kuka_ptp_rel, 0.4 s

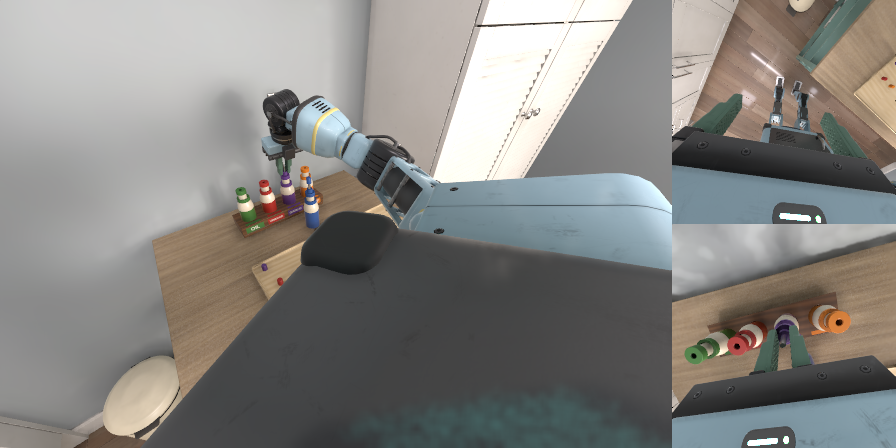R joints 83 56 -47 61 -119 90 22, 576 -579 1046, 25 -12 -96, -42 -91 1, 16. L joints 125 32 -69 110 120 -113 87, 341 132 1274, 0 0 -100, 0 -100 0, 110. Torso joints 491. Base. Head -60 42. Camera 90 -72 1421, 37 -64 -67, -87 -50 0

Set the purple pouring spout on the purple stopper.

R: PTP_REL {A1 -0.98, A2 -0.38, A3 -0.17, A4 -0.98, A5 -0.03, A6 -1.59, A7 -0.33}
R: GRIP(0.0)
L: PTP_REL {A1 0.11, A2 -0.36, A3 -0.08, A4 -0.44, A5 -0.13, A6 -0.10, A7 -0.09}
